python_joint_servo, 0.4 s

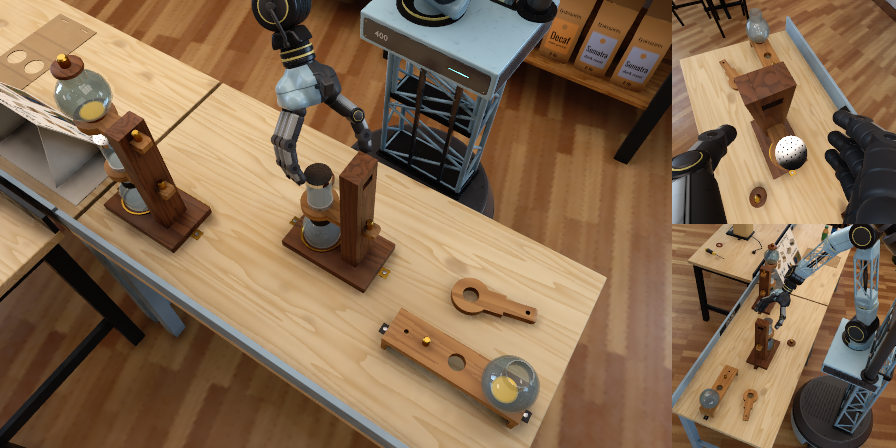R joints 16 11 7 137 -115 -38 139, 551 80 318, 28 54 -79, 91 -42 4, 125, tips 0 -77 176, 30 73 178, 0 71 178, -30 72 178. Torso joints 525. Camera 1036 486 1116, -40 -33 -86, -61 80 -2
arm.servo_j([0.278, 0.197, 0.116, 2.393, -2.001, -0.669, 2.429])
arm.gripper.move(0.125)
arm.move_thumb(0.000, -0.077, 0.176)
arm.move_index(0.030, 0.073, 0.178)
arm.move_middle(0.000, 0.071, 0.178)
arm.move_ring(-0.030, 0.072, 0.178)
torso.move(0.525)

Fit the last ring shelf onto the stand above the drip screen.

arm.servo_j([0.162, 0.222, 0.142, 2.200, -2.396, -0.875, 2.556])
arm.gripper.move(0.115)
arm.move_thumb(0.000, -0.072, 0.176)
arm.move_index(0.030, 0.067, 0.178)
arm.move_middle(0.000, 0.065, 0.178)
arm.move_ring(-0.030, 0.067, 0.178)
